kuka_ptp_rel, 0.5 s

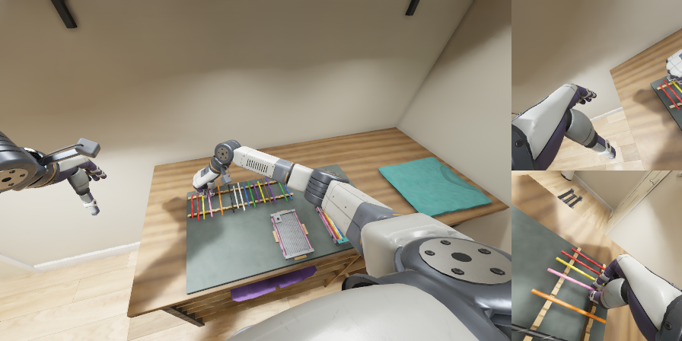R joints 53 23 -59 72 77 -64 -41, 602 -49 843, -1 0 -100, 25 97 -1, 0, tips 15 36 125, 17 52 126, 6 44 71, -10 41 64, -21 39 58. L joints 88 55 -80 118 61 -82 64, 546 201 1069, 0 0 -100, -100 0 0, 96, tips 15 12 123, 21 -106 124, 4 -106 125, -13 -107 122, -28 -104 102. Torso joints 717. Base. Camera 124 -34 1431, 64 -30 -71, -42 -91 0

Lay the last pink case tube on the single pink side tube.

R: PTP_REL {A1 -5.40, A2 15.59, A3 0.97, A4 23.35, A5 -1.18, A6 0.96, A7 8.70}
L: PTP_REL {A1 0.04, A2 0.07, A3 0.05, A4 -0.12, A5 0.13, A6 0.05, A7 -0.17}
SET_torso({t1 -0.9})
